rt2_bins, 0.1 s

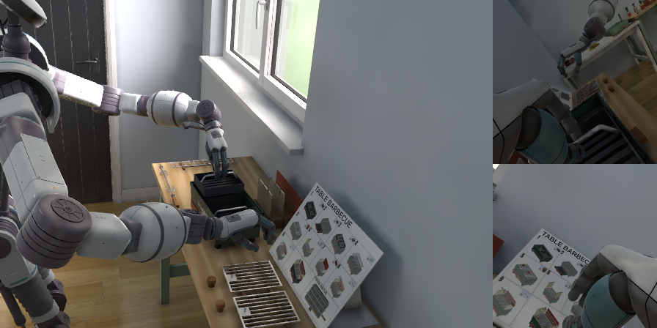R 645 -459 186, 61 -2 -79, 79 -3 61, 24, tips 22 36 153, 30 80 155, 6 81 155. L 676 -10 193, 3 -31 -95, 3 95 -31, 1, tips 22 -47 153, 29 -69 154, 6 -69 154. Base. Camera 43 -1601 1053, 38 82 -43, 92 -39 7

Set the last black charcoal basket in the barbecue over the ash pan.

0 128 128 128 128 128 128 203 128 128 128 128 128 128 128 128 128 128 128 126 128 128 128 255 128 128 128 128 128 128 128 128 128 128 128 128
